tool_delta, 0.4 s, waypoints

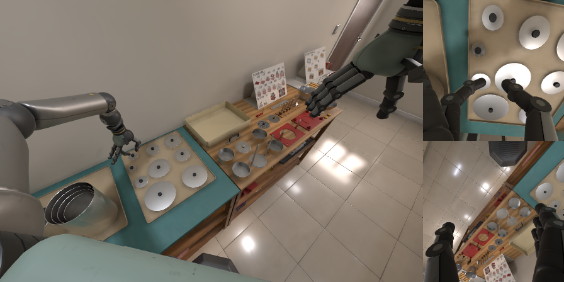R 311 204 286, 0 100 0, -98 0 18, 126, tips 0 -75 145, 23 74 147, 0 74 147, -23 74 147. L -428 639 506, 1 100 -1, 77 0 64, 25, tips 0 22 145, 23 -102 129, 0 -20 147, -23 -101 131. Base. Camera 802, 0 74 67, 100 0 0

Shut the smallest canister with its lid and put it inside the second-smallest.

R500500500500500500500t500500500i500500500 L527457599499501498501t500500500i500501500m500500500r500497497 B500500500
